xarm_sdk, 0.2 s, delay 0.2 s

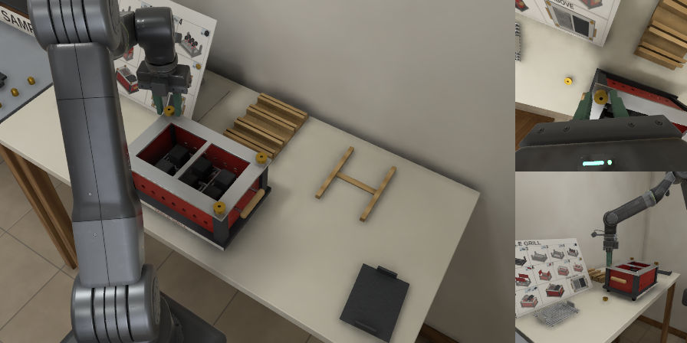R 509 284 158, -3 -2 -100, 42 -91 0, 33. Base. Camera -95 -343 984, 53 33 -78, 55 -84 2
arm.set_servo_cartesian([508.7, 284.2, 158.0, 179.9, 2.2, 24.9])
arm.set_gripper_position(256)
base.move(0.0, 0.0, 0.0)

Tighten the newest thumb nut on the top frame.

arm.set_servo_cartesian([508.6, 284.3, 158.0, 180.1, 0.1, 24.9])
base.move(0.0, 0.1, 0.0)
